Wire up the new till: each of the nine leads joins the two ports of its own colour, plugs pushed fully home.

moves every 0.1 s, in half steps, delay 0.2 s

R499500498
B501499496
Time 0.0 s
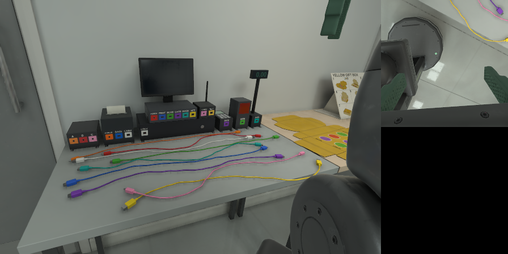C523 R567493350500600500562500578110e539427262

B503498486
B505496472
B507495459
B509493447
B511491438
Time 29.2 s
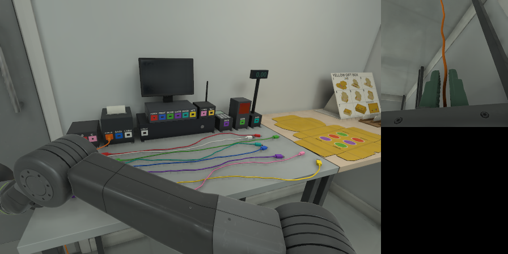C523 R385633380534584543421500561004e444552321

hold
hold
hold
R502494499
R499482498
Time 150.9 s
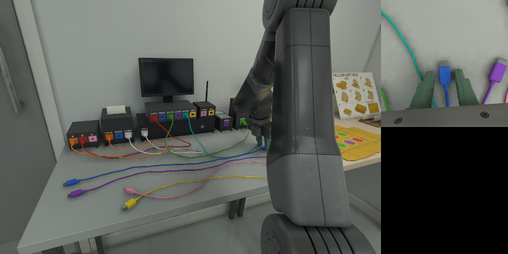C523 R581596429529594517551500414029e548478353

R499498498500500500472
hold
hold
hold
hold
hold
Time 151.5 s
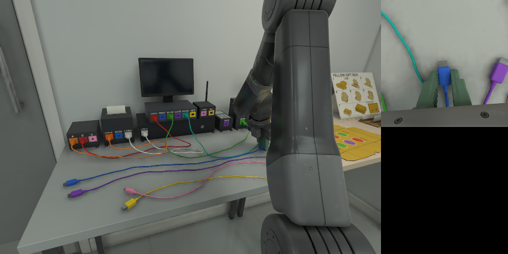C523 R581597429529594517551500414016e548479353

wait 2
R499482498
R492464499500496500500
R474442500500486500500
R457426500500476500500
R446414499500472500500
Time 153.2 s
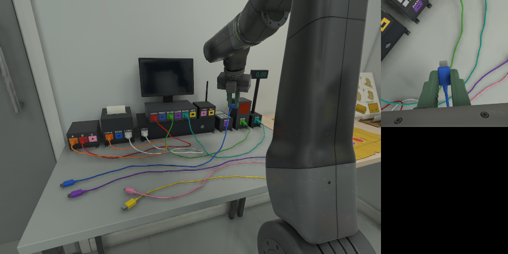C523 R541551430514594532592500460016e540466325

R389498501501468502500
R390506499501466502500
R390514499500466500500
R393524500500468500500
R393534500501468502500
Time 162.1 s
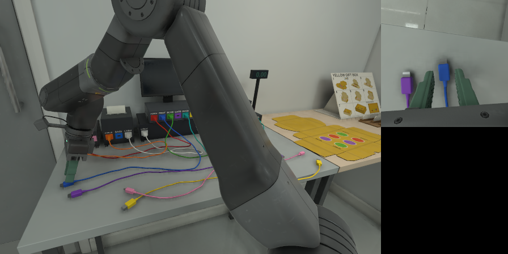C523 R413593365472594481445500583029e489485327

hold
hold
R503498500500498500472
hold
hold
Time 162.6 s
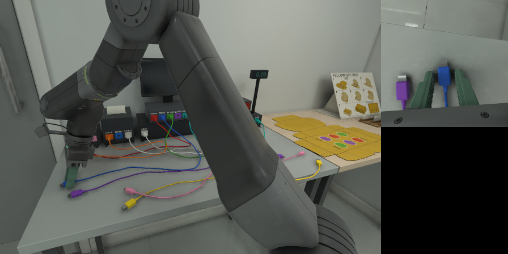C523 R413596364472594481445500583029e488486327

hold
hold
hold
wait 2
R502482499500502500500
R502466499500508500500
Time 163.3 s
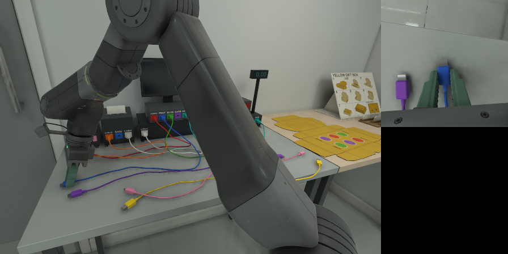C523 R413597364472594481444500583016e487486328

R503456500501520502500
R504456505501530502500
R507462515500534500500
R511470530500536500500
R515482539501538502500
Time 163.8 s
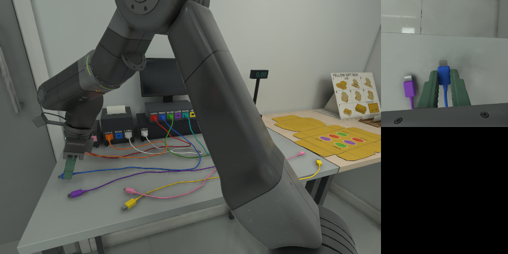C523 R413589365469594485456499590016e492482325

R518490542501538502500
R519494544500536500500
R520494545500536500500
R522494544501536502500
R520492542501536502500
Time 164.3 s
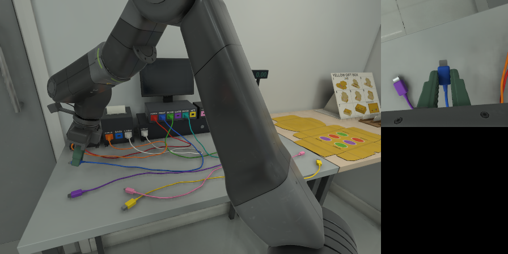C523 R416584375466594497489500599016e496480325

R519492544500538500500
R520492545500538500500
R520494545503536500500
R522494544503536500500
R522494544501536502500
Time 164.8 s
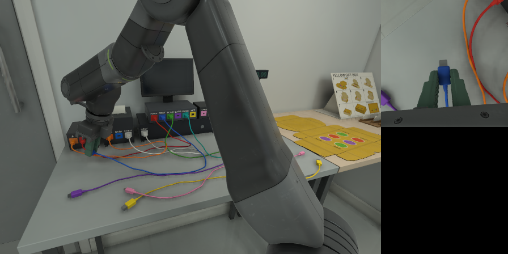C523 R421583388466594509524500597016e498479327

R522492544501538502500
R520492542500538500500
R520494542500536500500
R523494543501536502500
R523494543501536502500
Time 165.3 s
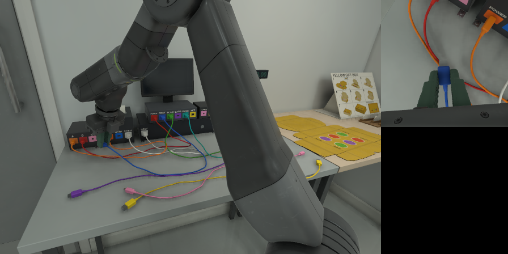C523 R426581400471594521556499583016e499480330

R523496543501536502500
R520500542500538500500
R516512536500538500500
R511526527501536502500
R506532521501532502500
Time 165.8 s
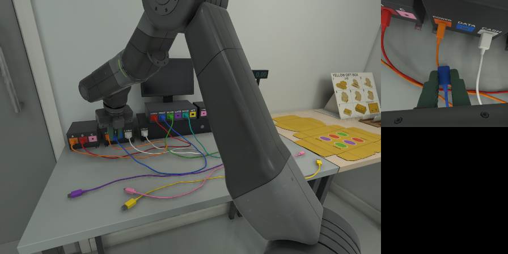C523 R432581412479593529581500559016e498482334

R501530514501528502500
R497520515502518499500
R495506517
R499500511
hold
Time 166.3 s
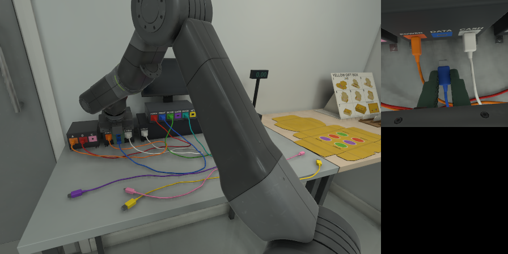C523 R432589418488593535594499534016e492488338

hold
R497498510500500503500
R493498523
R493498526
R493496523
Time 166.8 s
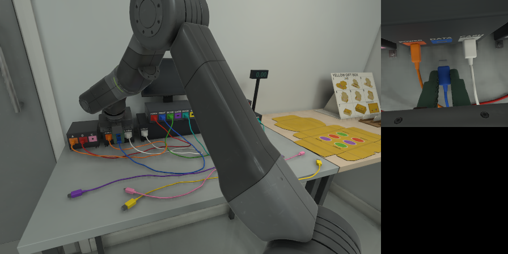C523 R432589420487593535594500535016e492489339

R496496521
R495498519
R493496521501502502500
R491498525
R489498531
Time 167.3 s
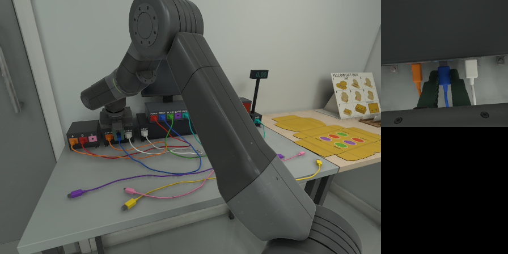C523 R430589426488593534594500535016e490492343

R487498535
R487498535
R491498527507498505500
R497498512505498503500
R502498499
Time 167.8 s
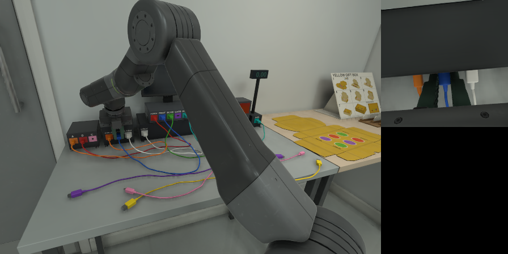C523 R429589428489594531594500534016e488495345

R502498496502500503500
R503498498
hold
hold
R504498499500500500510
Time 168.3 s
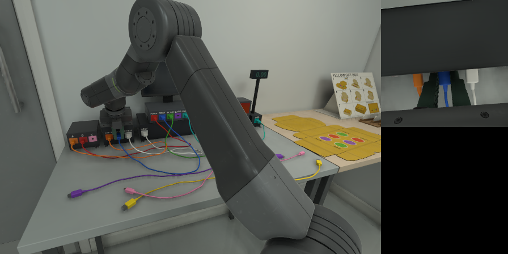C523 R429589428487594532594501534016e489493344

R503498498500500500507
R503498498
hold
hold
hold
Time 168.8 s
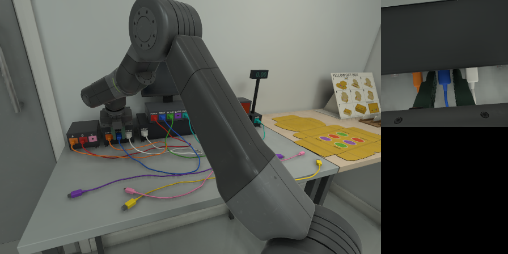C523 R429589427487594532594501534023e489493344

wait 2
R505484493500498500500
R506470485500494500500
R509460475500482500500
R510462467500470500500
R508468458501464502500
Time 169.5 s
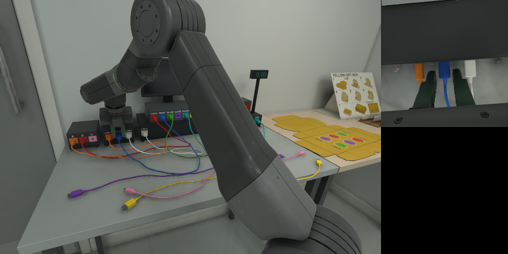C523 R430585425486594532593501537023e491491343

R504478454500464500506
R501490449500464500500
R497498447500464500500
R497500447500464500500
R497502447500464500500
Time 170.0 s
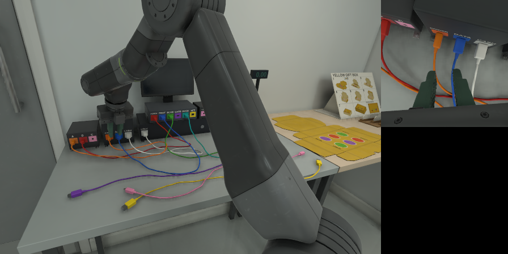C523 R431579413477594526575501566023e497483336

R498504446500464500500
R498502446500462500500
R497502447500462500500
R498502446500464500500
R497502444500464500500
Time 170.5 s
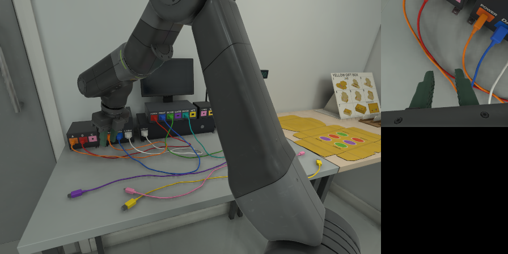C523 R429580399469594517548500588029e501479330

R497502444500464500500
R498502446499464498500
R498502446499464498500
R498502446500464500500
R500502444500464500500
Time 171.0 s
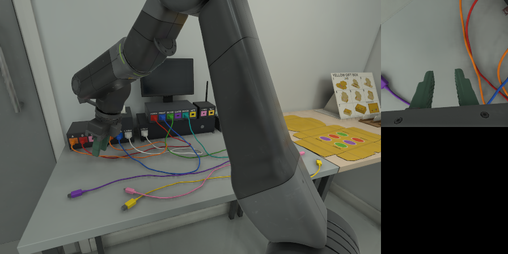C523 R428582384466594506516500599029e503476326

R500502444500462500500
R498502446500462500500
R499504447500464500500
R501504446500464500500
R500506444499464498500
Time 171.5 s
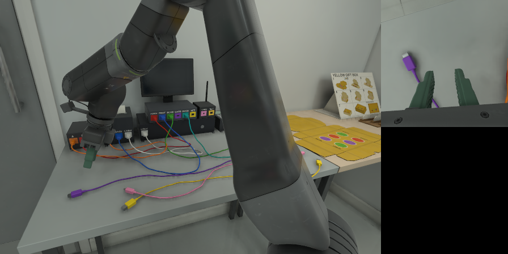C523 R427583370466594494481499598029e504475322

R501508449499464498500
R501512459498470501500
R502512470498478501500
R503506485500488500500
hold
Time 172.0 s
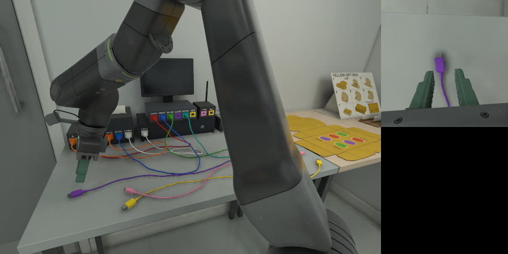C523 R426586357470594484452500588029e503475319

hold
hold
R498510497
R492522493
R491532492
R494536492
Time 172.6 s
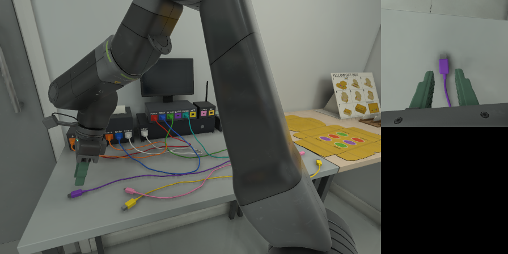C523 R426588355471594483449500586029e500476319

R496534495498502501500
R500526497
R502514499
hold
hold
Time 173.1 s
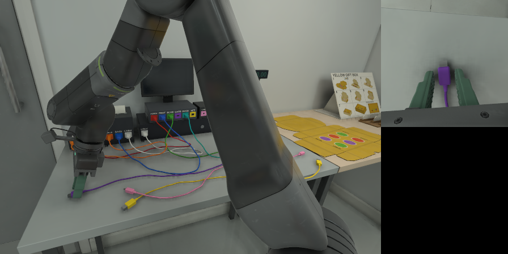C523 R424596354470594482450500586029e496479321

R503498500500500500472
hold
hold
hold
hold
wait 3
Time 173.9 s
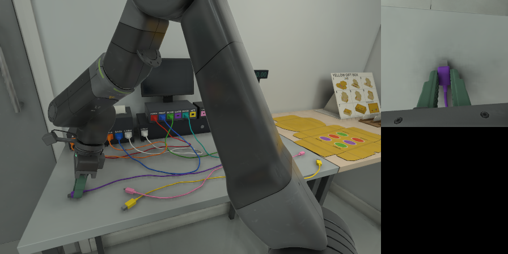C523 R424597354471594482450500586016e496479321

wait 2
R501482502
R505464506500504500500
R516444518501516502500
R526428530501528502500
R535418538500534500500
R536416543500538500500
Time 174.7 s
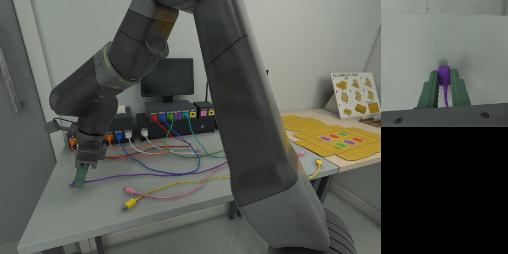C523 R426588357469594485457500590016e500476320

R535414544500538500500
R537416544500538500500
R543420548501536502500
R548426554501536502500
R552436561500538500500
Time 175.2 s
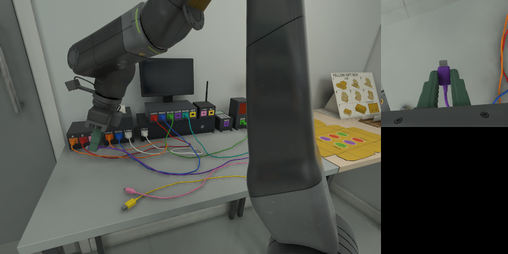C523 R437563370465594498494500600016e519468314

R556448568500538500500
R561462572502538499500
R565474573502538499500
R566486578501538502500
R567494579501538502500
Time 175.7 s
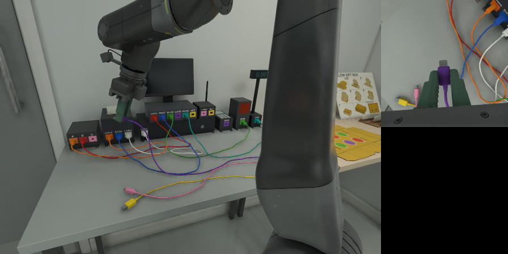C523 R453550389466594511529499596016e527466314

R569500578500538500500
R570504577502536499500
R568510577502536499500
R568516577500538500500
R566524575501538502500
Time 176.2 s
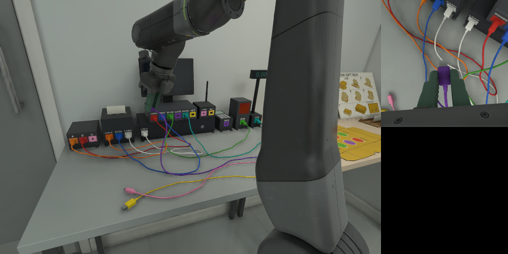C523 R469551408471593521558500582016e529466318

R567532572503538500500
R565538571502538499500
R561540569500538500500
R551544559501534502500
R540548548503530500500
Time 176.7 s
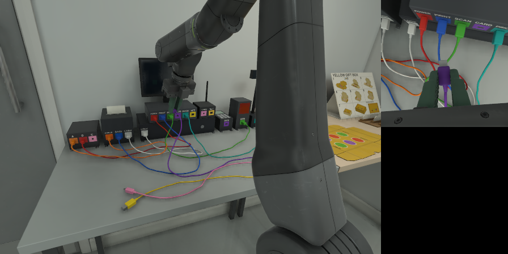C523 R489560430481593530585500553016e527470331

R520548532502526499500
R503544520500520500500
R494528515500512500500
R495512517
R496502511
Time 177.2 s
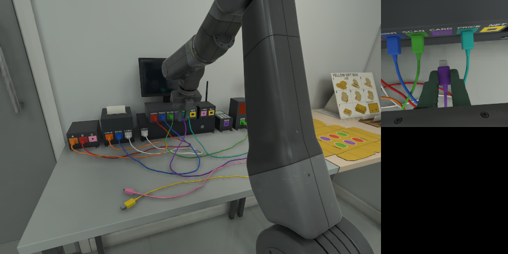C523 R493572439487593534594500535016e525474339

hold
hold
hold
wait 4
R496498511
R493496523
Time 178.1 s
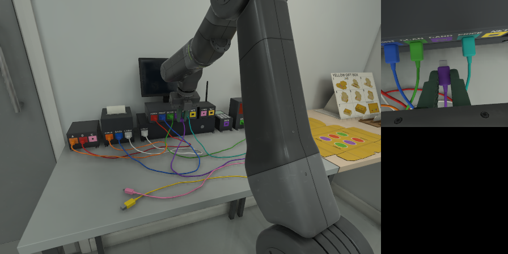C523 R492572441488593534594500534016e523476342

R491498527501498502500
R491498525
R493498521
R492498519
R492498519
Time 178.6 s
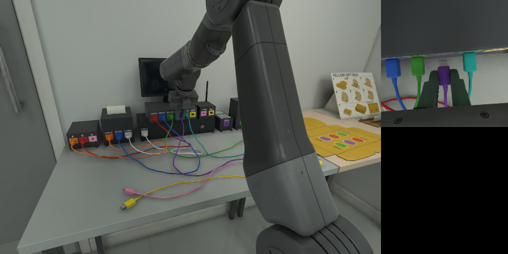C523 R490572447487593535594501535016e521479347

R491498525
R487498533
R487498535
R487498533
R490498526
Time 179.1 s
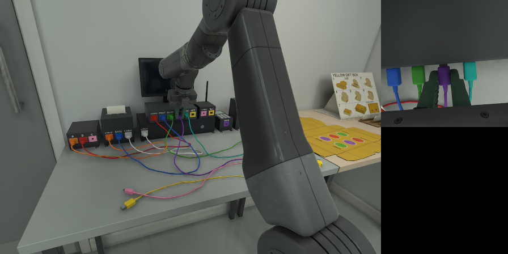C523 R490572449488594532594501535016e520481350

R494498512507500502500
R500498497506500501500
R502498496
R502498496
hold
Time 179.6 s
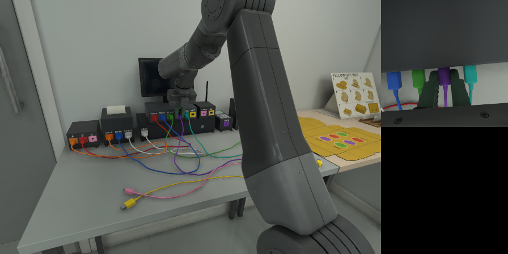C523 R489572450488594533594500534016e520480349

hold
hold
hold
R501498494
hold
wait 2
